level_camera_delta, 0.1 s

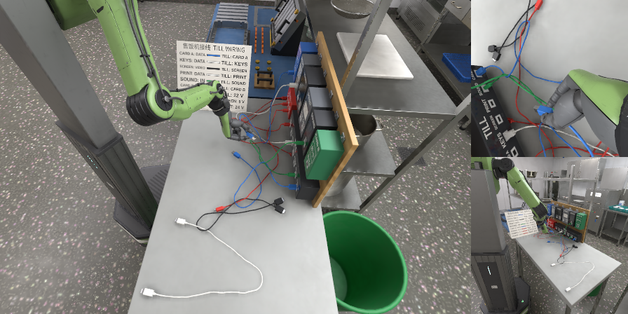R 66 693 646, 88 46 12, -36 82 -45, 2, tips 16 36 124, 16 60 126, 7 45 63, -10 43 55. Base. Camera 1628, 2 79 61, 100 -2 0

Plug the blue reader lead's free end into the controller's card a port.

R521496511513489494498t503515495i503483494m500500500r500500500
